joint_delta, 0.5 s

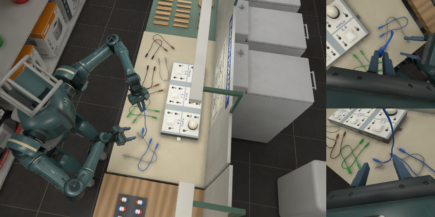R joints 86 18 -105 113 -151 48 72, 438 113 157, 51 61 -61, 77 -63 0, 59. L joints 115 62 -103 112 -80 73 10, 470 231 287, 30 -24 -92, -64 -77 -1, 11. Torso joints 408. Base. Camera 771 -381 1572, -13 45 -88, 94 34 3

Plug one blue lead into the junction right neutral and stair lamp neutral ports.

R488448493444495475496500 L588585565609450475695489
